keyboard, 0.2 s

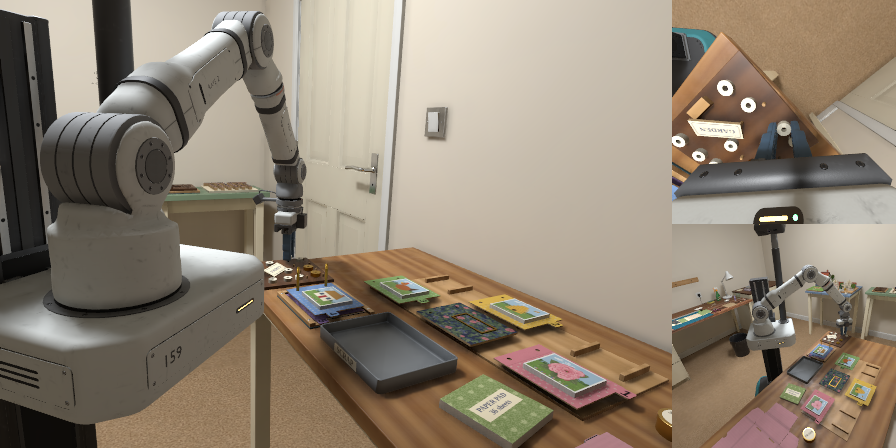R -113 335 1112, 0 100 1, 17 -1 98, 19. Base. Camera 363, 1 22 98, 100 -4 0

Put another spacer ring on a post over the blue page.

> d4 r24 s8 x8
